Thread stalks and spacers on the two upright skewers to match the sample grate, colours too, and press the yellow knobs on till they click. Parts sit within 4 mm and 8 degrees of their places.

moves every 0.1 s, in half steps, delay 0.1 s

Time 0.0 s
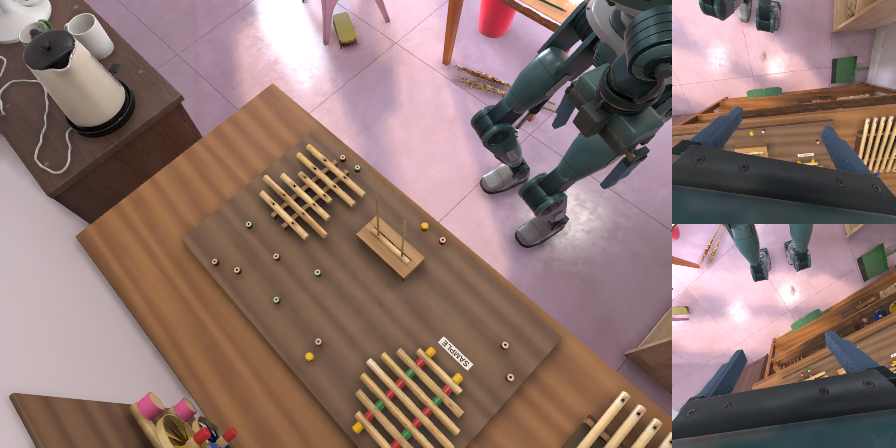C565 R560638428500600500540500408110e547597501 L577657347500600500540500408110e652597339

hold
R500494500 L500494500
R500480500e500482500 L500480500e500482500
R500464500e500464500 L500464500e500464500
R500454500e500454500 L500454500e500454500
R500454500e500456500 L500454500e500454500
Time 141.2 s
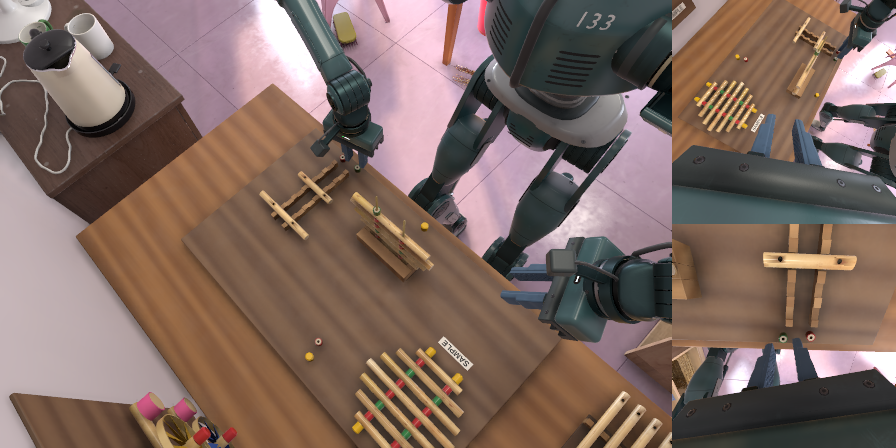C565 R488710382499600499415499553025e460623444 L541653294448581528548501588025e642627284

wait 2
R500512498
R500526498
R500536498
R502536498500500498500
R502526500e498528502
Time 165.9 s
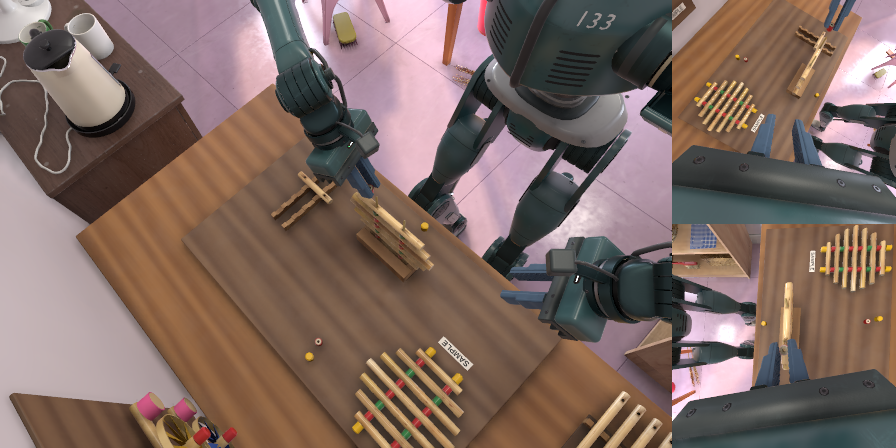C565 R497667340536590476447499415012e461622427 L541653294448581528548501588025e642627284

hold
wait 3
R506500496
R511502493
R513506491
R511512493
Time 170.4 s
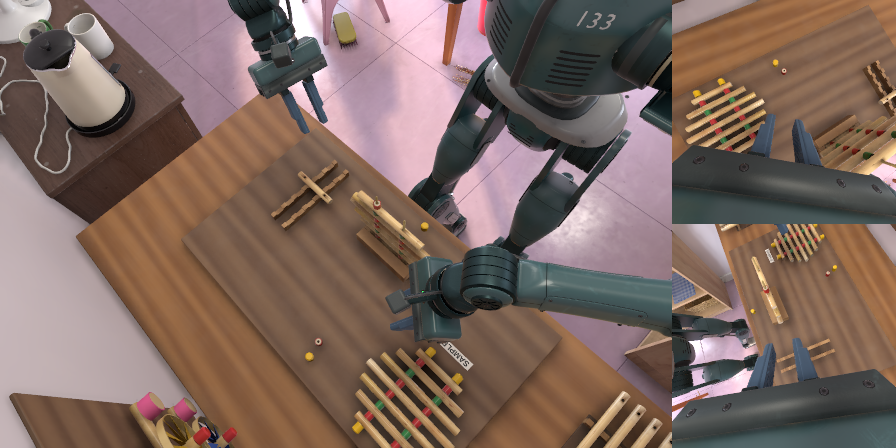C565 R472657369528582451414499449025e465626468 L500683291450586498495499600025e604630279

R474482528500514498500 L412564493498462494500
R483490515500510500500 L414564493500464496500
R492496505 L416562495500466498500
L422560496500468498500
L436554497500474498500
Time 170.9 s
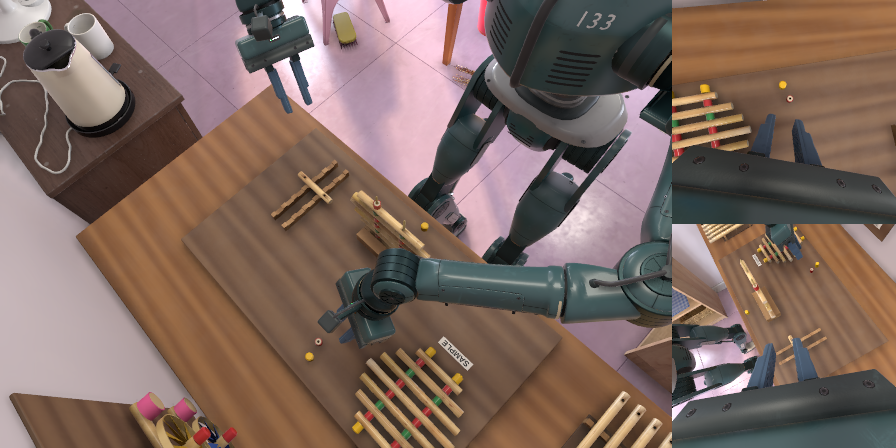C565 R467653375523582447409498458025e468626476 L477700290457589484464499593025e577638289

L452546496500482498500
L472532496500490498500
L486518497500494500500
L494508498
hold
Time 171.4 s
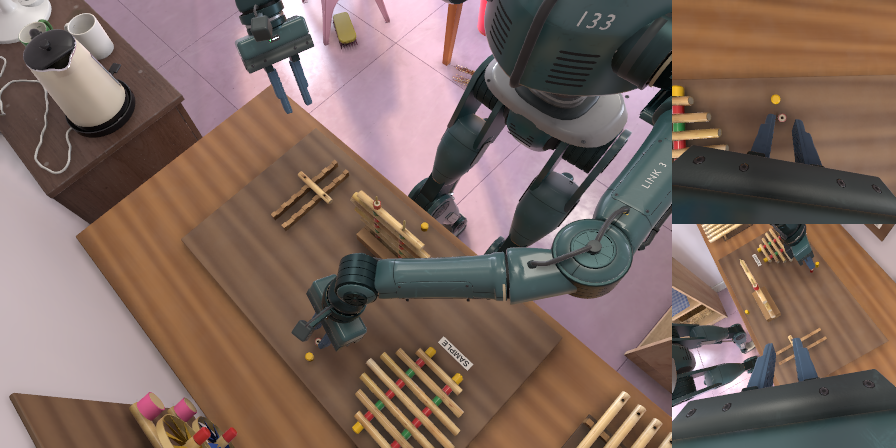C565 R467653375523582447409499458025e468626476 L468710289460590480453499588025e564644300

hold
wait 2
L498512498
L494526496
L492536495
L490534495
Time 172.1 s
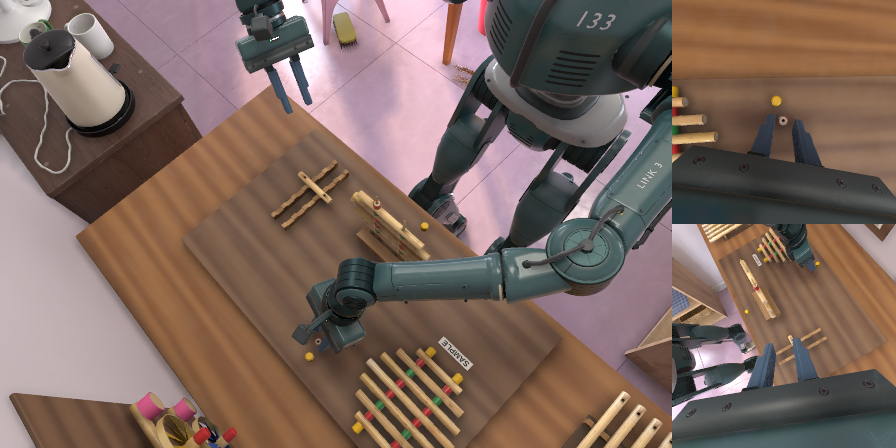C565 R467653375523582447409499458025e468626476 L467713288460589480453499588025e563646301

L494528496
L496516498
L498508498
hold
hold
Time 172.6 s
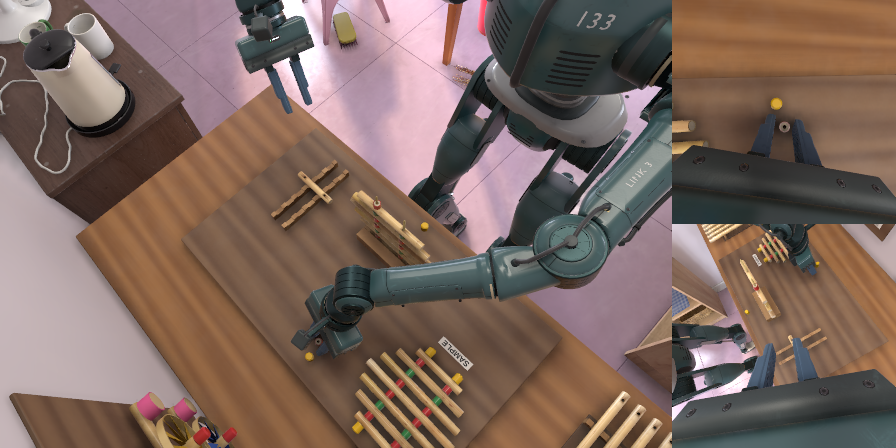C565 R467653375523582447409499458025e468626476 L466719287460589479453499588025e560650304

hold
L500500500500500500475
hold
hold
hold
hold
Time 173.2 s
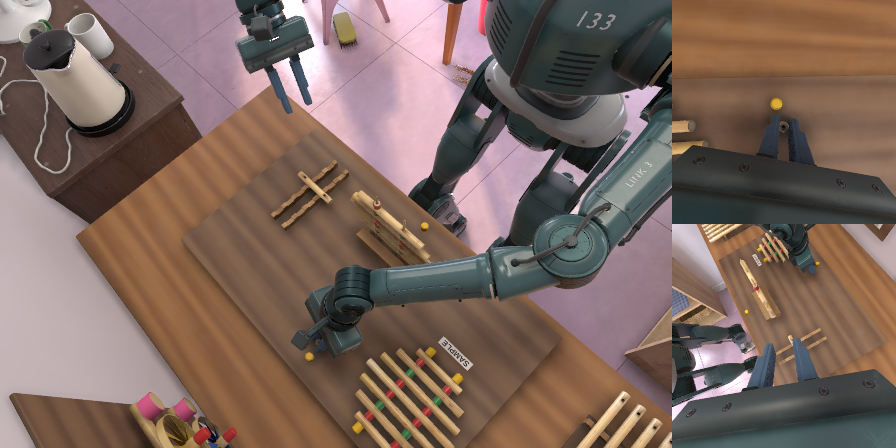C565 R467653375523582447409499458025e468626476 L466719287460589479453499588013e560650304

hold
L500498502
L502494502
L504488500
L506482500
L513464511
L528440524
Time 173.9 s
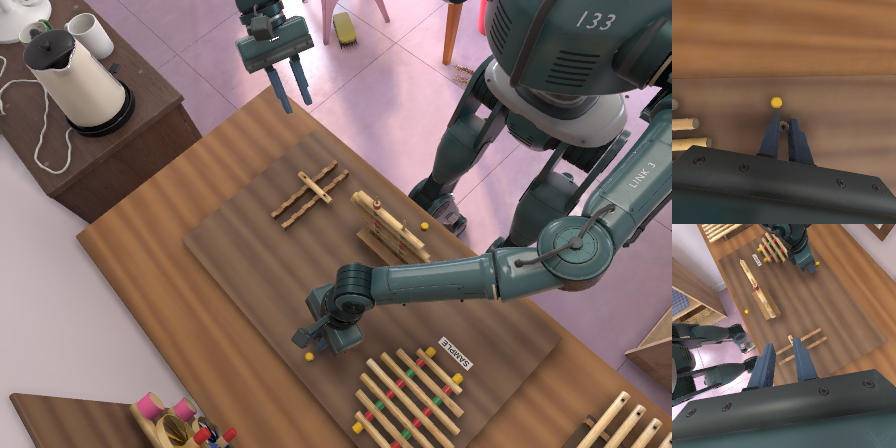C565 R467653375523582447409499458025e468626476 L467716288460589479453499588013e561648303

L541422535
L551420544e544442457
L554418548
L556420549
L556420551
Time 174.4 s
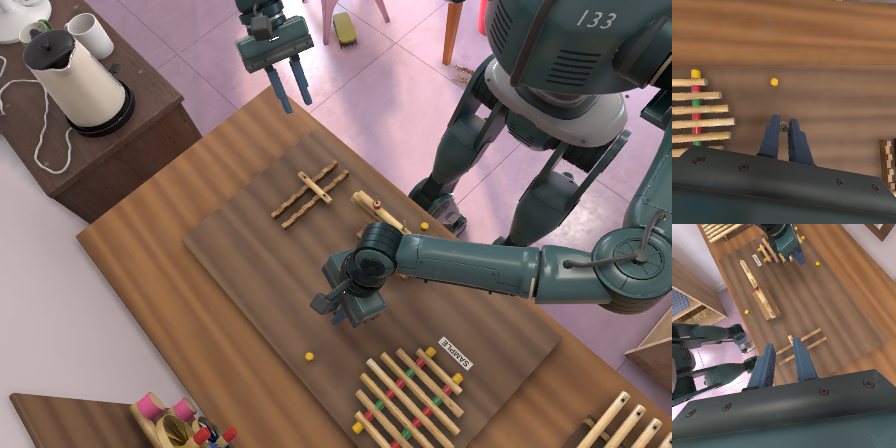C565 R467653375523582447409499458025e468626476 L477697297459589479453499588013e572635292

L556420551
L558424553
L564430557
L567438562
L569446564e522460496
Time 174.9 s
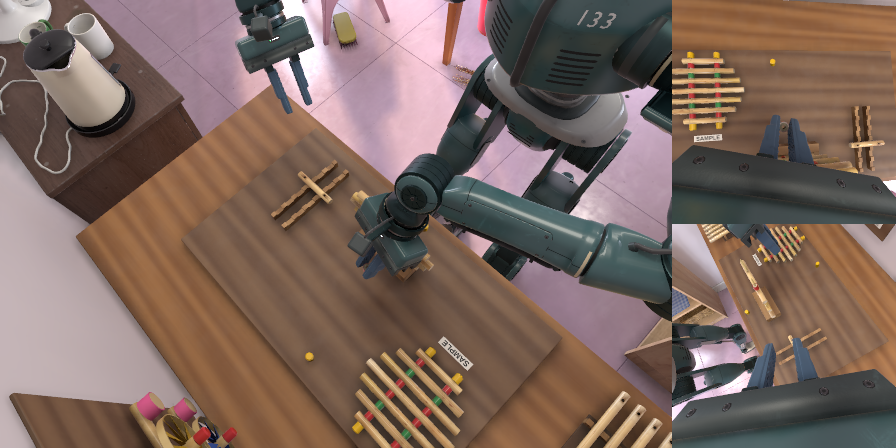C565 R467653375523582447409499458025e468626476 L493676312459589480453499588013e581624287

L566458559
R500500500 L558472553
L543488540
L526502524
L513506513
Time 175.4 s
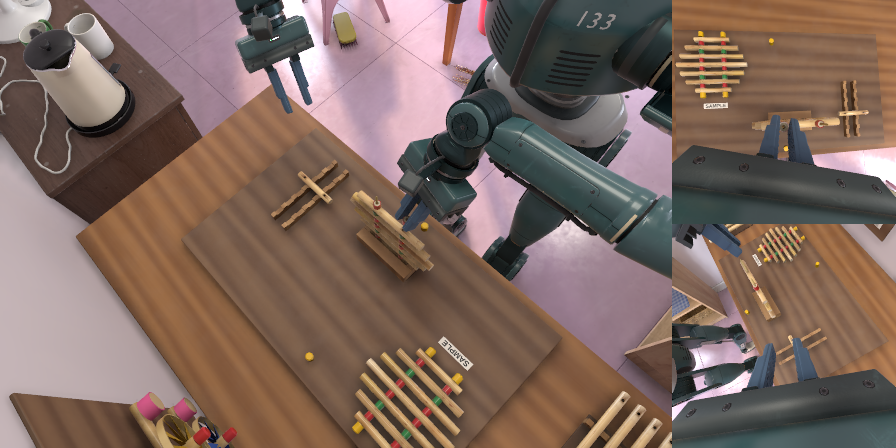C565 R467653375523582447409499458025e468626476 L508667326460589480453499588013e586617286

L506504506
hold
hold
hold
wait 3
L490500497
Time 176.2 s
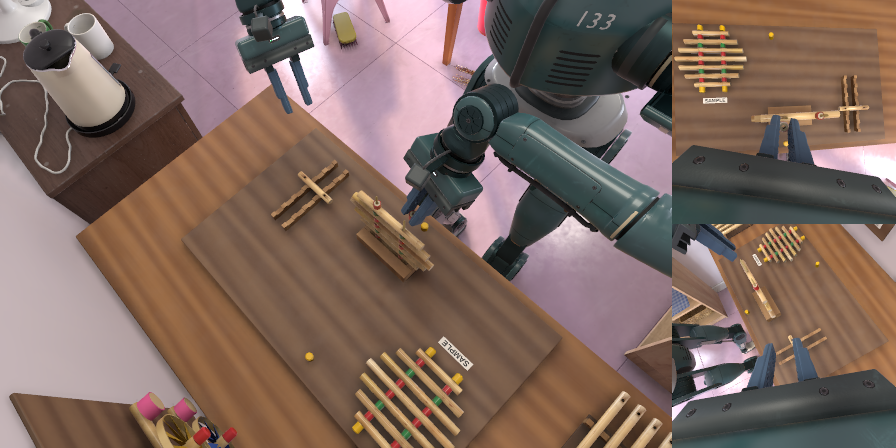C565 R467653375523582447409499458025e468626476 L510667328460590480453498588013e586617286

L480502496
L482508499
L490514499
L496514500
L498512500
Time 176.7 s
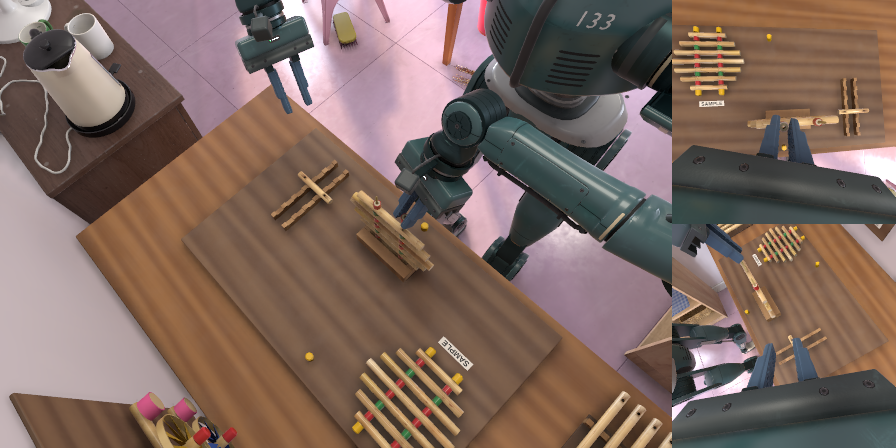C565 R467653375523582447409499458025e468626476 L507669328460590480453499588013e583618287

hold
hold
hold
L500508500
L500520500
L500532500
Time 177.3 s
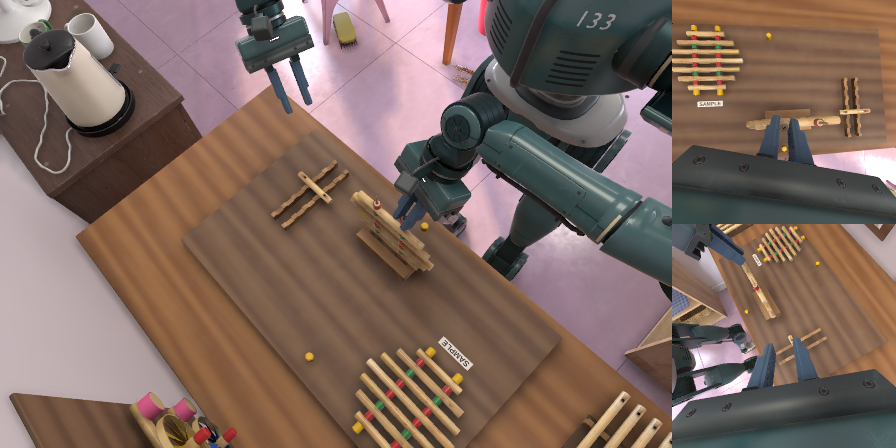C565 R467653375523582447409499458025e468626476 L507671328460590480453498588013e583619287

L500536500
L500528500
L500516500
L502508500
hold
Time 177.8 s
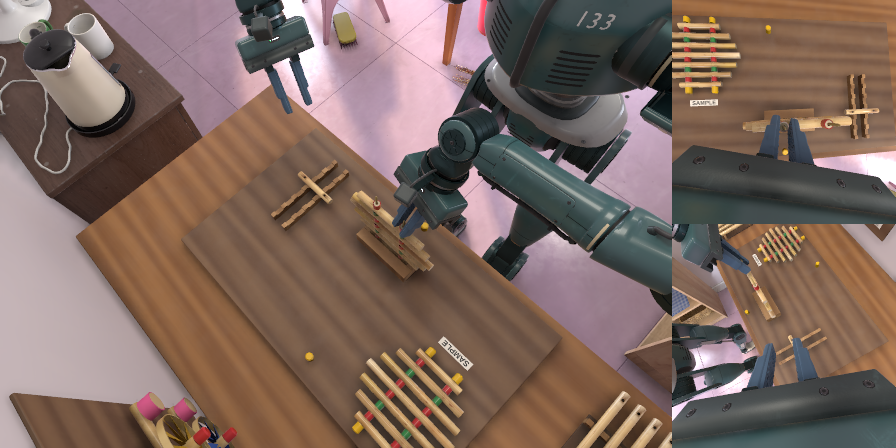C565 R467653375523582447409499458025e468626476 L507678328460590480453498588013e583623286

hold
hold
R500500500500500500495 L500500500500500498512
hold
L498500500500500500500
hold
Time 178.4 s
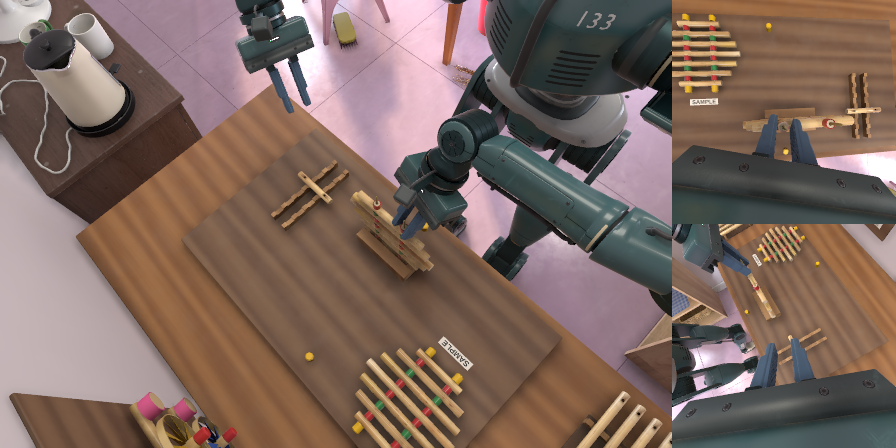C565 R467653375523582447409499458020e468626476 L507679328461590480453499588023e582623286

R498506502 L504494500
R494518502498498498500 L510482505500504500500
R488540505496498498500 L521470510500512502500e521480494
R481564509494498498500 L539468515498522504500e539476487
R477582512492494495500e511516517 L551472514498530506500
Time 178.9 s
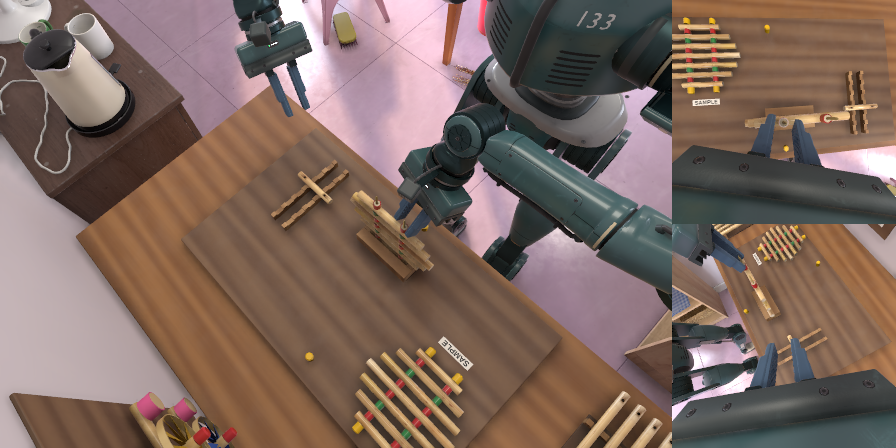C565 R466657375525581447410499457020e469628477 L509675329459590482456499590025e584621286

R475592512490490495500 L556480508500534506500
R473596512488486495500 L554484498500536506500
R477602510490482495500 L553486486499538508500
R481600509492478495500 L551482470499538508500
R486598505494474496500 L548476454499536510500
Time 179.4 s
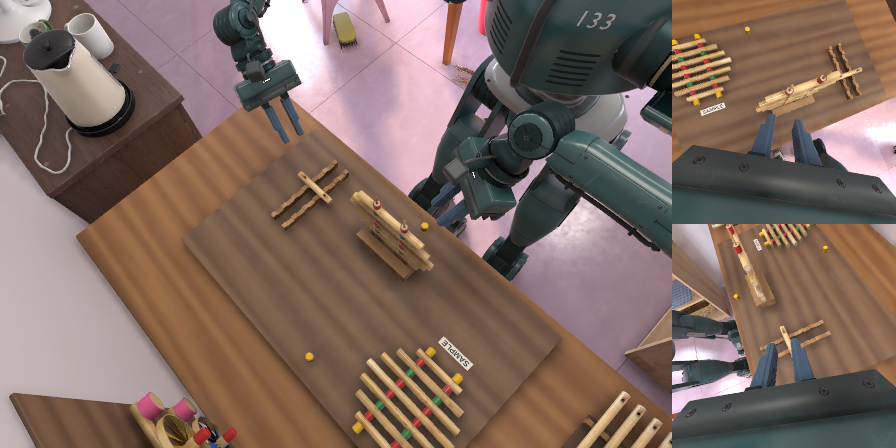C565 R459682378534575443415499448020e469633478 L523669329450586494486499599025e605620280

R490592503496476498500 L547472438499536510500
R494576500496482500500 L544468425501536510500
R498556498498488500500 L539464415501536510500
R500536498500494500500 L535462410501536508500
R502520498500498500500 L529464416502536506500
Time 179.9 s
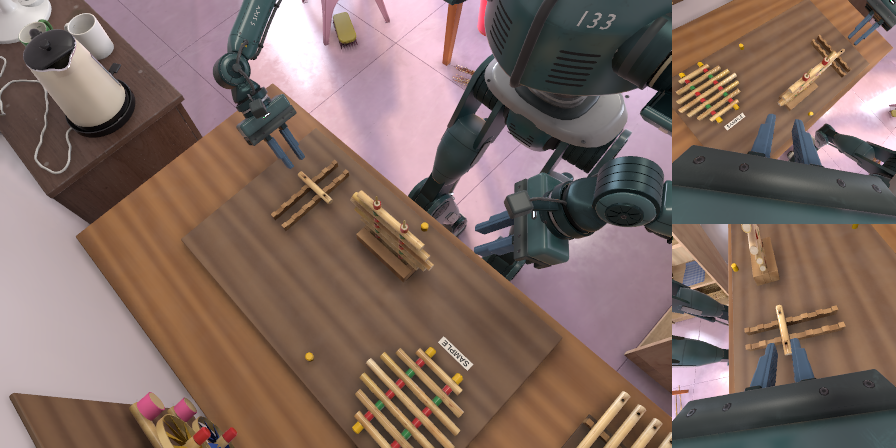C565 R457704378547571448426499433020e466641470 L536661312442581511519500598025e638626282

L522468427500536502500
L512476447498530498500
L505484468496524496500
L501492486496516496500
L500496494
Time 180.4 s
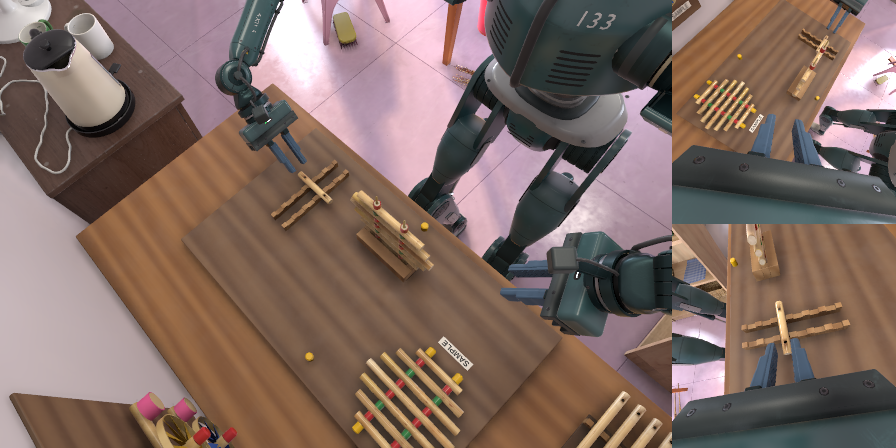C565 R457706378547571448427499432020e465642469 L541654295447580527545501589025e643627284

hold
hold
hold
hold
R502512496e495498490
R507526491500498500500
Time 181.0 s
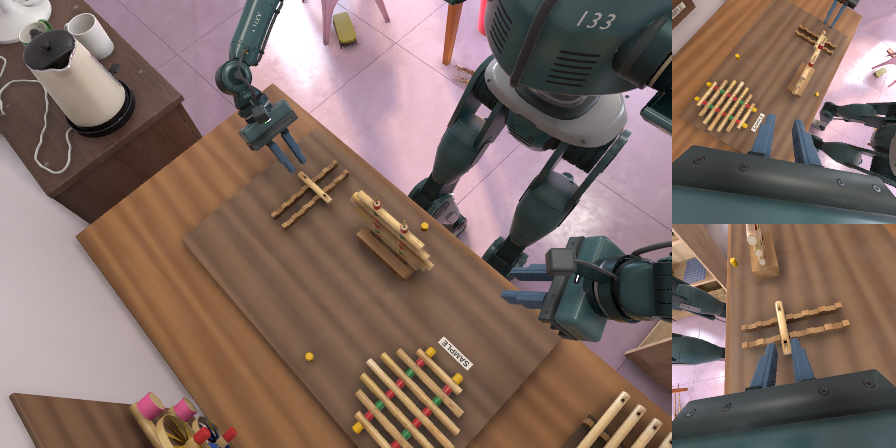C565 R457706378547571448426499432020e465642469 L541653294448581527548501588025e642627284

R509534489
R509534489
R507526492
R504516494
hold
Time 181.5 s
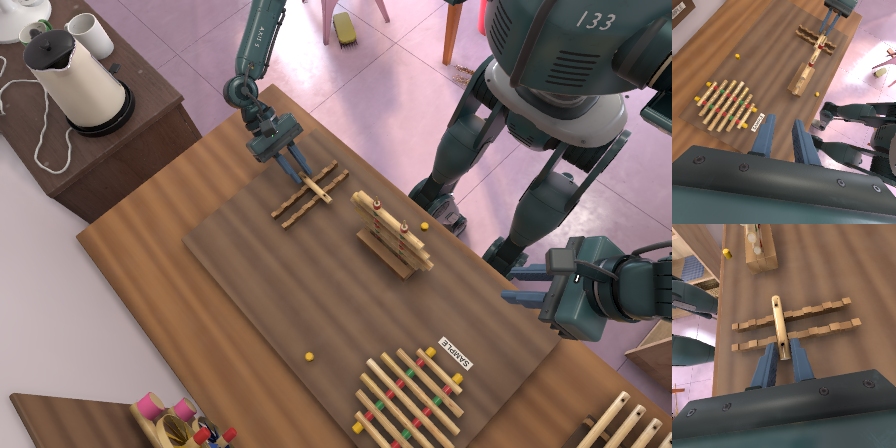C565 R459714375548571448427499431020e464644465 L541653294448581527548501588025e642627284

hold
hold
R500500500500500502480
hold
hold
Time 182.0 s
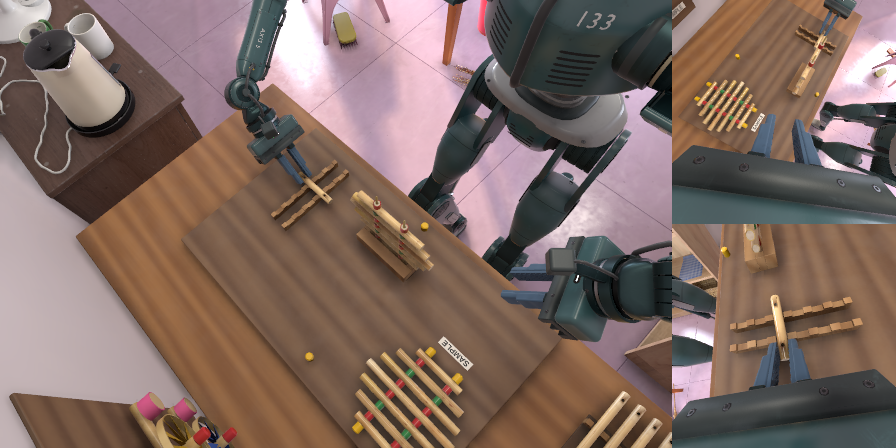C565 R459715375547571448427499432014e464644465 L541653294448581527548501588025e642627284

hold
R500498500
R500494500
R502488500
R502482500
R508466501
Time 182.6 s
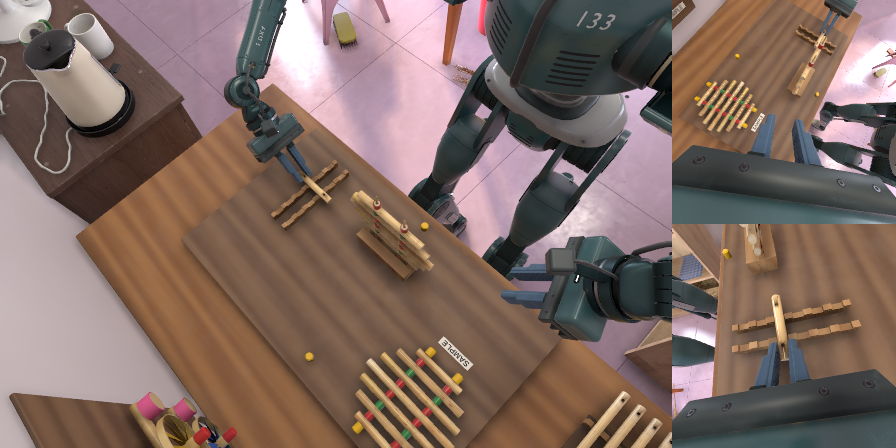C565 R459713375547571448427498431013e464644465 L541653294448581527548501588025e642627284

R520440502502498500500
R536422499
R557420492502498500500
R570430483502498500500
R578438474
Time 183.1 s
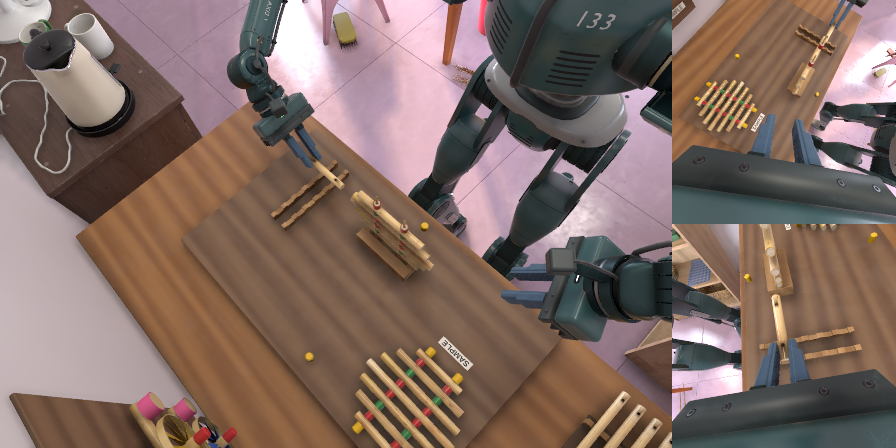C565 R469696374547573450428499431013e466638471 L541653294448581527548501588025e642627284

R581446464502500500500
R580450456e488478477
R574450448500502500500
R569448441
R559444436498502498500
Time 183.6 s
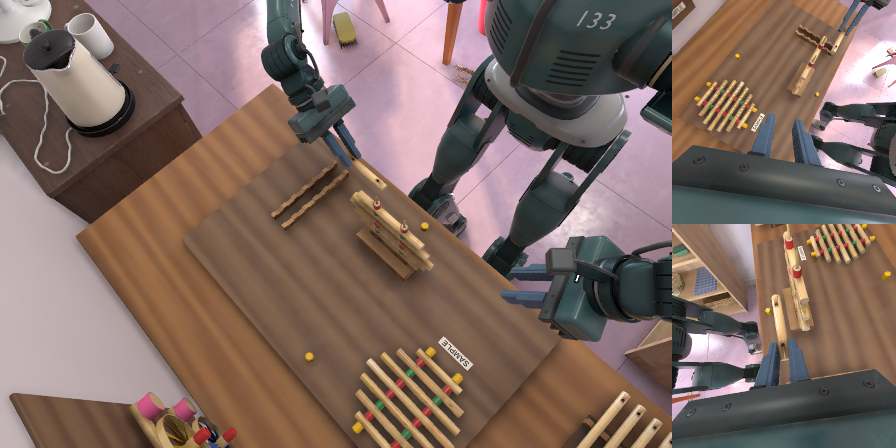C565 R490682363546574451428499431013e464633467 L541653294448581527548501588025e642627284

R545440433496502498500
R533446438
R524456446498500498500
R515470457498500498500
R508490473498500498500
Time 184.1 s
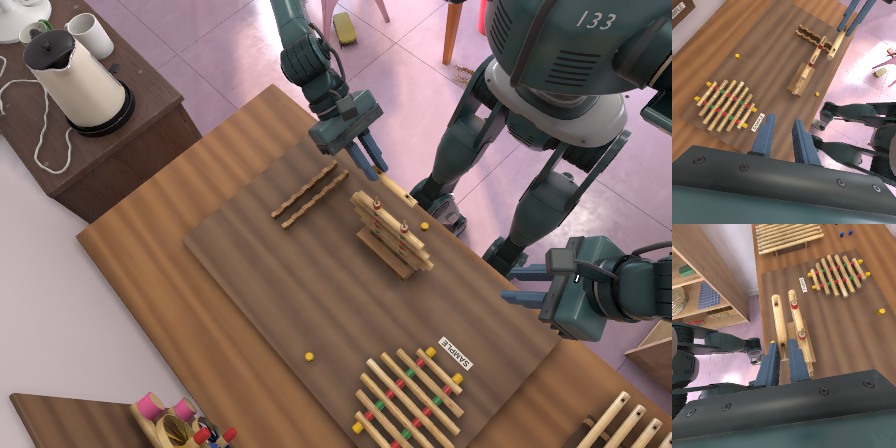C565 R500668348547572449427499432013e460628451 L541653294448581527548501588025e642627284

R503500486
hold
hold
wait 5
R495500492
R491500483500498500500
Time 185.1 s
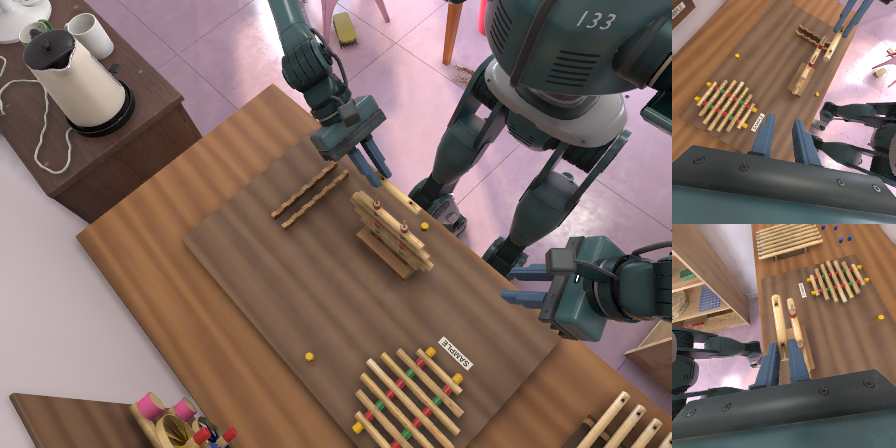C565 R501668345547572449427499432013e460628447 L541653294448581527548501588025e642627284

R488500477e498498480
R488500477e500494476
R491508483 Le498498500
R495514492500498500500e498510494
R496510496e500510496
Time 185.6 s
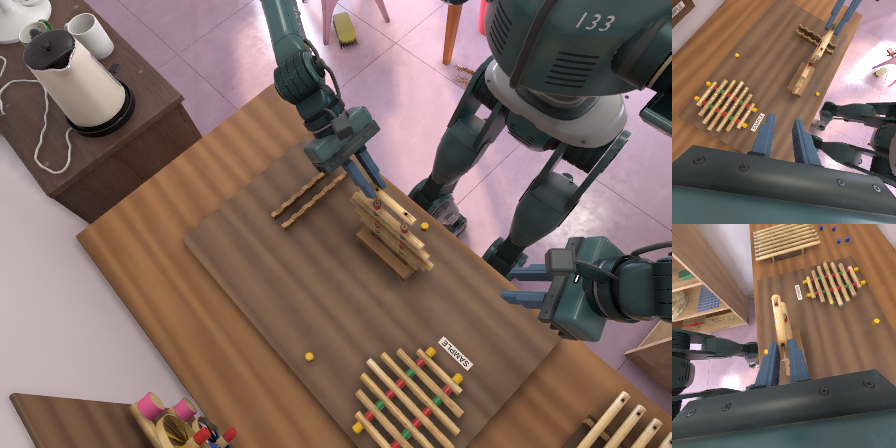C565 R499668340548572449428500431013e459627443 L541653294448581527548501588025e642627284

R500512500500500500500 Le498502500
Re500502500
R500500500
hold
hold
